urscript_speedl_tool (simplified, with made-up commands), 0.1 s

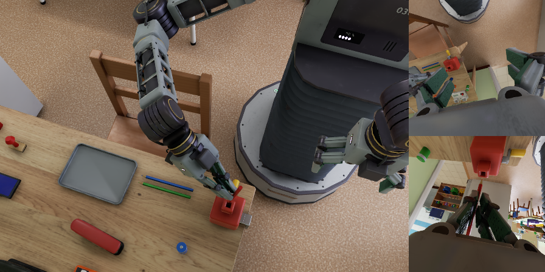R 44 795 222, 58 67 -46, 60 3 80, 7. L 270 628 211, 0 100 0, 95 0 -32, 112. Camera 987, 0 91 41, 100 0 0

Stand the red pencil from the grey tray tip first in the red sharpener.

right: speedl(in_tool([0.010, -0.002, 0.010, 0.00, 0.00, 0.00]), a=5)
right: rq_move(255)
left: speedl(in_tool([0.000, 0.000, 0.000, 0.00, 0.00, 0.00]), a=5)
left: rq_move(0)
